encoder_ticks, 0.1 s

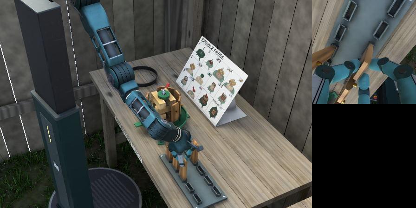R joints 93 38 39 52 -73 87, 163 -509 133, 17 -4 -98, -96 24 -17, 17, tips 0 -15 154, 15 9 154, -15 9 154. Torso joints 835. Base. Camera -620 -1279 1302, 50 60 -63, 77 -64 1
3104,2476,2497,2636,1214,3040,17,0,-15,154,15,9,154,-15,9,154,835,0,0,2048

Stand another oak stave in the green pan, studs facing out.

3104,2462,2550,2629,1189,3071,2,0,0,146,8,4,150,-7,4,150,835,0,0,2048
